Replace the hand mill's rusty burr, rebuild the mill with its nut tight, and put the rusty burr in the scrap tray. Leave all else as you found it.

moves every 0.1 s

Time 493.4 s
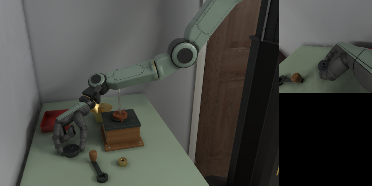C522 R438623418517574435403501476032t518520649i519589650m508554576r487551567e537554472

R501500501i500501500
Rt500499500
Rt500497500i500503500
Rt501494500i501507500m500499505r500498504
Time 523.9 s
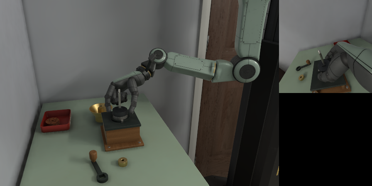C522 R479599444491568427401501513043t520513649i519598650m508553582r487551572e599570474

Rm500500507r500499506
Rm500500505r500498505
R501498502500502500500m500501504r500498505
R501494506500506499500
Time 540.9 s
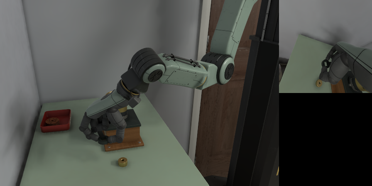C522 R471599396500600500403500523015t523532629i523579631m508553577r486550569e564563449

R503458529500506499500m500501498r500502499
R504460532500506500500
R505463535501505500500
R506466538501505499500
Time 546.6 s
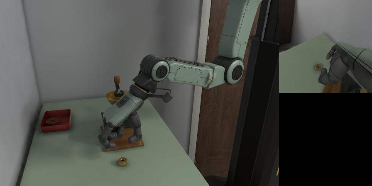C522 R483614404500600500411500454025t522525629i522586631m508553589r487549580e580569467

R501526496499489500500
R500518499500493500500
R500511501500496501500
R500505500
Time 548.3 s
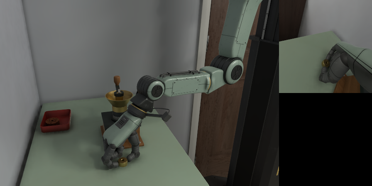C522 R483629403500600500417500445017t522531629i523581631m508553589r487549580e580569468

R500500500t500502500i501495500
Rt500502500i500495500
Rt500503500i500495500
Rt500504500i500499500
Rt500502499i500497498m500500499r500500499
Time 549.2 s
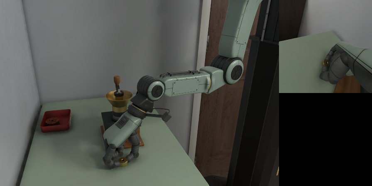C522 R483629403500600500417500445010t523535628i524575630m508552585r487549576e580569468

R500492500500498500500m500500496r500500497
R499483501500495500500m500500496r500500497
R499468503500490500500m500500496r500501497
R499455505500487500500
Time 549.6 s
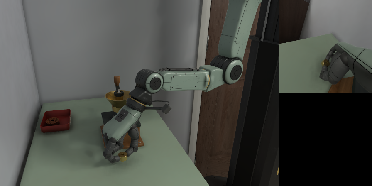C522 R483621404500600500421499438010t523535628i524575631m508552580r487549572e579569468

R499449508500485500500m500500497r500501497
R499449512500484499500
R498449517500484499500m500501498r500501497
R497450521500484499500
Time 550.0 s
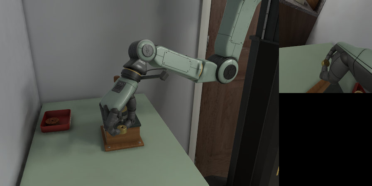C522 R482599409499600499438499422010t523535628i524575631m508552577r487550569e573568467

R496454526501484499500
R496457530501484499500
R495463536500484499500
R494469541500484499500
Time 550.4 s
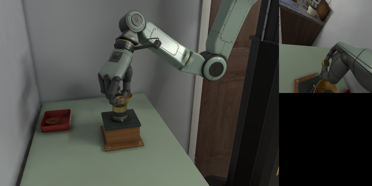C522 R481580422499600499458499409010t523535628i524575631m508553577r487551568e562566468

R494480543501485499500
R494491541501487499500
R496501533501490499500
R497507522501493499500
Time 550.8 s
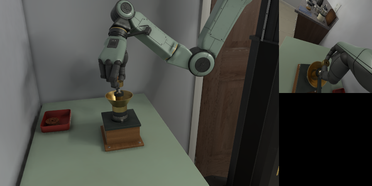C522 R478575439499600499477499403010t523535628i524575631m508553577r487551568e554563474

R498508513501495499500
R499506507500497499500
R500503503
R500501501
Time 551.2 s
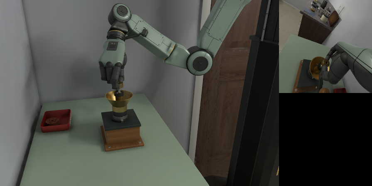C522 R478578443500600499482499402010t523535628i524575631m508553577r487551568e553563475

R500500501501500500500
hold
hold
R500501500
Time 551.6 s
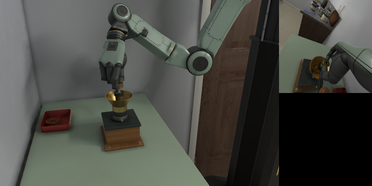C522 R478578443500600500482500402010t523535628i524575631m508553577r487551568e553562475

R500504500
R500507500
R500509500
R500508500
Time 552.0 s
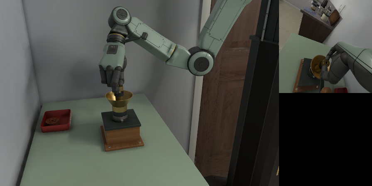C522 R478582443500600500482500402010t523535628i524575631m508553577r487551568e554563475

R500505500
R500502500500503501500
R500500501500507501500
R500500501500513500500
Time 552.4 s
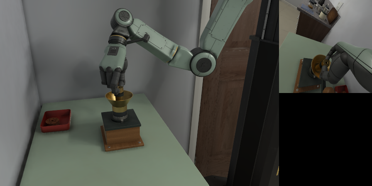C522 R478582443500600500474500403010t523535629i524575631m508553577r487551568e557564475

R500500501500520500500
R500500501500528500500
R500500501500533500500
R501500501500535500500
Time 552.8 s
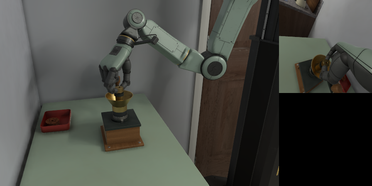C522 R478582444500600500435499424010t523535629i524575631m508553577r487551568e567567474

R501500501500535500500
R501500501500535500500
R501500501500535500500
R501500501500535500500
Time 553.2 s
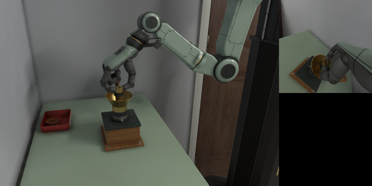C522 R478582444500600499405499468010t523535629i524575631m508553577r487551568e577569473

R501501500500534500500t500507497i501491496m500501499r500501500
R501500500500530500500t500502499i500497499m500500499
R501500500500524499500t500499500i500501500m500499500r500499500
R500500500m500499501r500499500
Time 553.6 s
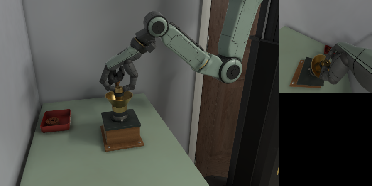C522 R479582444500600499400500508012t523534629i524577631m508553576r487551568e580569471

R499499499501500500500t500499500
R498498499501491500500t500499500i500501500
R498497498500486500500t501497500i500503500
R497495497500485500500t500493499i499508499m500500504r500499503
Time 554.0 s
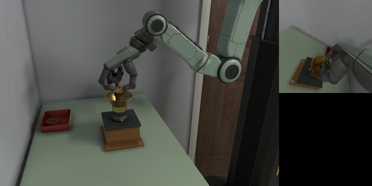C522 R478581444499600500400499493016t523531629i524579631m508553577r487550568e579569471

R497495497500485500500t500489499i499510500m500500507r500499506
R497495497500485500500t498487503i498511501m500500507r500498509
R498495498500486500500t497490510i497510507m500500507r500499507
R498495498499486499500t496492515i497509512m500500506r500500505
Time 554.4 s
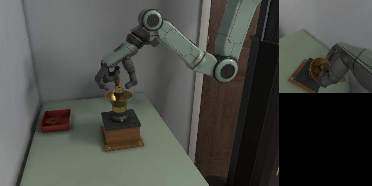C522 R477579443499600500404499471037t521517636i521593636m508552586r487548577e576569471

R498496498499485499500t498494515i498510516r500500503
R498498498500485500500t501496510i500504511
R498500497500486500500i500503506m500500501
R498500497500486500500i500501502r500500501
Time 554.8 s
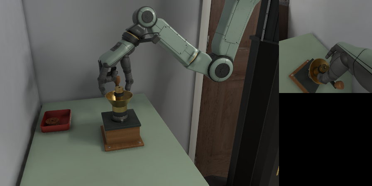C522 R476578441500600500413500451046t521512648i520601650m508552589r487548579e572568472

R498499498500486500500t501499501
R499499499500491500500
R499500500t498499500
hold
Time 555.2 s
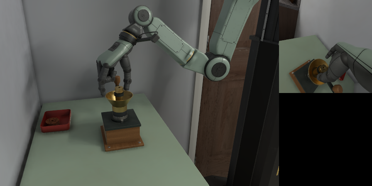C522 R475578441500600500419500441047t520511649i520602650m508552589r487548580e569567472

hold
R497500494
R494500489
R493500489
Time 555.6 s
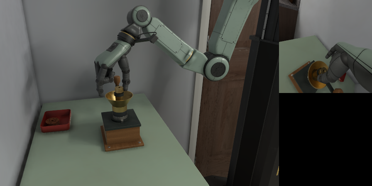C522 R474578438500600500419500441051t518507649i520602650m508552589r487548580e567567471

R494500490t501502500
R494500490t502506500
R493500489t502510500
R489500491t500512500
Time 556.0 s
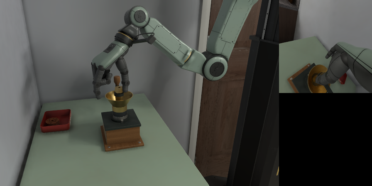C522 R472578434500600500419500442056t524502648i520602650m508552589r487548580e565566470

R486500495t498515500
R485499501t494515500
R486500506t491511500
R489500512t487509500
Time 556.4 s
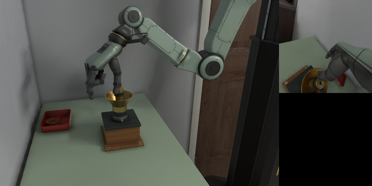C522 R466578434500600500418500442039t524520648i520602650m508552589r487548580e561565469

R496500515t488501500
R502501514t492495500
R507501511t495492500
R511501508t498490500
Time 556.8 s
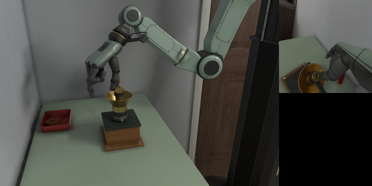C522 R467578439500600500419500442037t513521648i520602650m508552589r487548580e561565471

R513501504t501488500
R513500499t505488500
R512500495t508490501
R509501491t510493501
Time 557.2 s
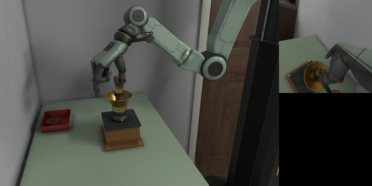C522 R472578439500600500419500441053t511505648i520602650m508552589r487548580e565567471

R505500488t512498501
R500500487t511503501
R495500488t509508501
R491500491t505510501
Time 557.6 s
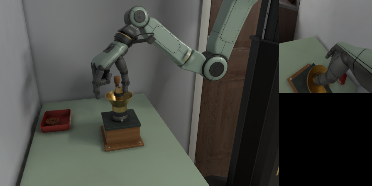C522 R472578434500600500419500441058t525501648i520602650m508552589r487548580e565566470

R488500495t501512501
R486500500t497513500
R486499505t493512500
R490500511t490509500
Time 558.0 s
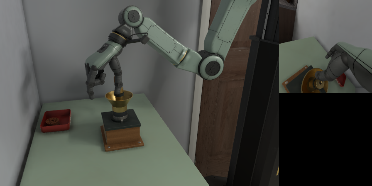C522 R467578434500600500419500442042t530516649i520602650m508552589r487548580e561565469

R495501515t488503500
R501501515t487497499
R507501513t488491499
R511501509t492488500
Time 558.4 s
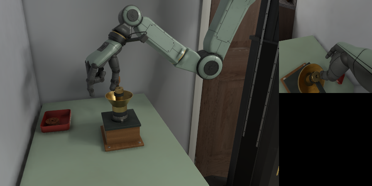C522 R467578439500600500419500442036t514522647i520602650m508552589r487548580e561565471

R513501505t497486500
R513501499t501486500
R512501495t505489500
R509501491t508493501
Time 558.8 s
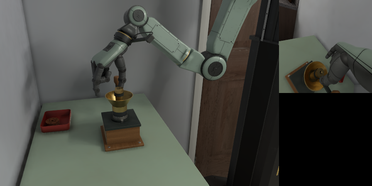C522 R472578439500600500419500441053t510506647i520602650m508552589r487548580e565567471

R506501488t510498501
R500500487t511502501
R495500487t511506501
R490500490t507509501
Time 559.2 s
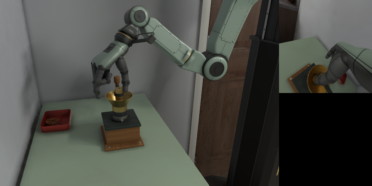C522 R472578434500600500419500441058t524501648i520602650m508552589r487548580e565566470

R487500494t502511501
R486500500t497513501
R486500506t493512500
R490500511t490509500
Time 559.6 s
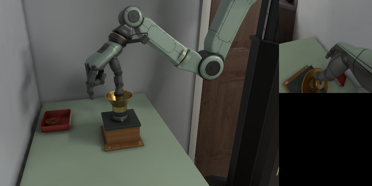C522 R467578434500600500419500442043t532515649i520602650m508552589r487548580e561565469

R495501515
R501501517t487498500
R506501515t490492500
R511501509t492487500
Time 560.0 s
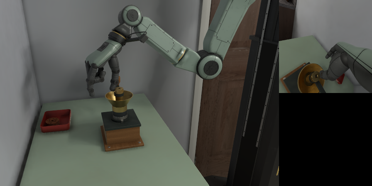C522 R467578439500600500419500442035t516524648i520602650m508552589r487548580e561565471

R514501505t497485500
R517502504t502483500
R519502504t506488500i500499498
R521501505t509499495i500495493
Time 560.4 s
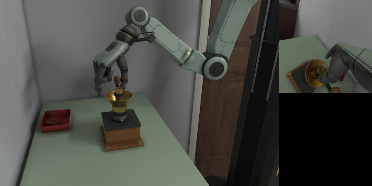C522 R474578441499600500419500441049t517508648i520600649m508552589r487548580e567567472

R518499506t504502500i500495491
R510500504i500496492
Rt501501502i500499498
Rt501515497i501491499m500500498r500500498
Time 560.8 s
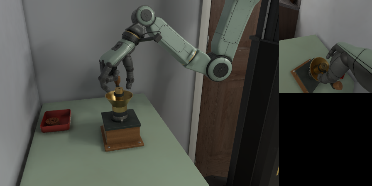C522 R478578443500600500419500441043t520512648i520595641m508552589r487548580e571568473

R500500500t500501498i500499498m500500501r500501500
Rt500500494i501500496m500500501r500500501
Rt500499490i500504497r500500501
Rt500514495i501490498m500500498r500500499
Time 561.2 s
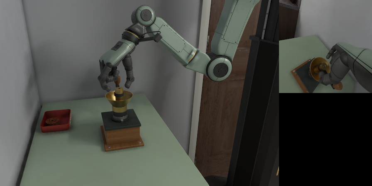C522 R478578443500600500419500441036t520518639i521593637m508552590r487548580e571568473

R500501501500496500500t501520496i502483496m500499496r500500496
R500502501500489500500t501499496i501499494m499500500r500499500
R501504501499484500500t502495490i501504494m500500502r500500501
R501505502499483500500t500490498i500503497r500500502
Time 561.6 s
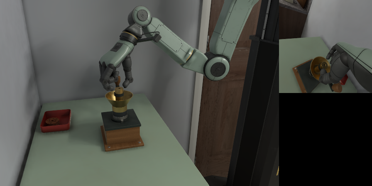C522 R478580443500600499430499428027t522524632i522587631m508552589r487548579e569568473

R500506502500483500500t499497502i501493498
R500506501500483500500t499508503i502485496m500500497r500500497
R500506501500483500500t501503494i500499500m500501500r500500501
R500506500500483500500t502503493i500503501m500500501r500500501
